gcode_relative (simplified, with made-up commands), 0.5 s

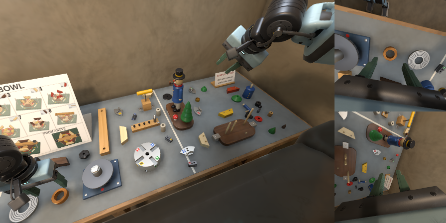R 475 -377 321, 58 1 -81, 70 49 51, 33. L 382 266 69, 1 1 -100, 2 100 1, 68. Base. Head -20 45. Camera 106 -28 572, 66 -24 -71, -35 -94 0

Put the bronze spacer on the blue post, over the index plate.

T2 G91 G1 X-7.6 Y-2.2 Z-48.2 A0.2 B0.4 C0.0 S67.9
